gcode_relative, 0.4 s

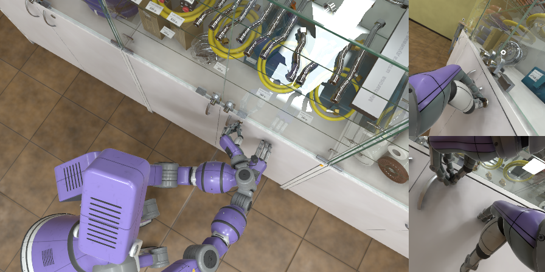R 640 202 204, 41 63 -66, 50 44 74, 96, tips 15 -12 123, 21 106 124, 4 107 125, -12 106 121. L 575 304 311, 57 71 -42, 77 -63 -3, 0, tips 14 -40 124, 22 -53 125, 3 -55 126, -13 -48 121. Camera 360 -30 1678, 6 23 -97, 97 -25 0

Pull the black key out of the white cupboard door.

T1 G91 G1 X0.0 Y0.1 Z0.0
T2 G91 G1 X-5.2 Y4.4 Z0.1
T2 M100 (index) -0.2 1.7 -0.8
T2 M100 (middle) 0.7 1.6 -1.6
